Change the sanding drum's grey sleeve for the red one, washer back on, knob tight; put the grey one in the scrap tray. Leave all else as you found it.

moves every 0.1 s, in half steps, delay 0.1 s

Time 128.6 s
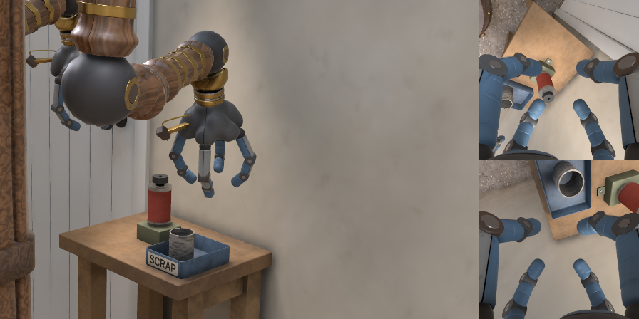C514 R491606651508595530516469594073t500453679i546500678m500546679r454500679e452543532 L420587696516596525433492574070t500545678i545500678m500455679r455500679e363541588

hold
hold
hold
hold
hold
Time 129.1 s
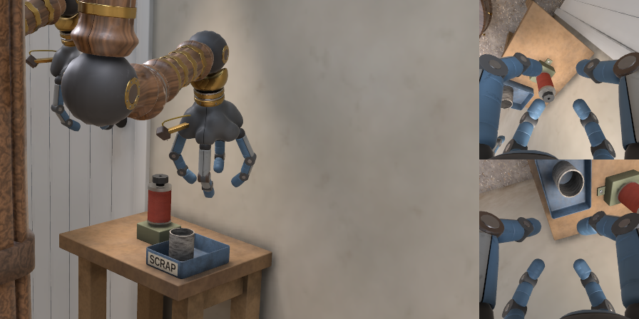C514 R491606651508595530516469594073t500453679i546500678m500546679r454500679e452543532 L420587696516596525433491574070t500545678i545500678m500455679r455500679e363541588

hold
hold
hold
hold
hold
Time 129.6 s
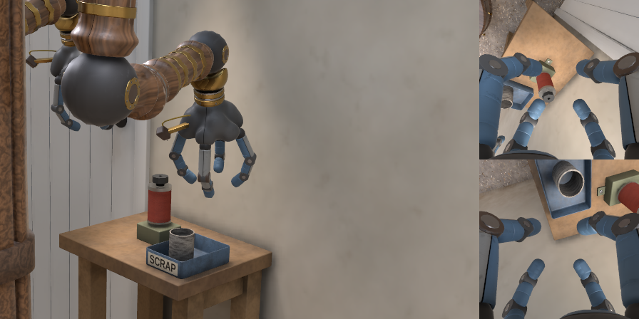C514 R491606651508595530516469594073t500453679i546500678m500546679r454500679e452543532 L420587696516596525433491574070t500545678i545500678m500455679r455500679e363541588

done
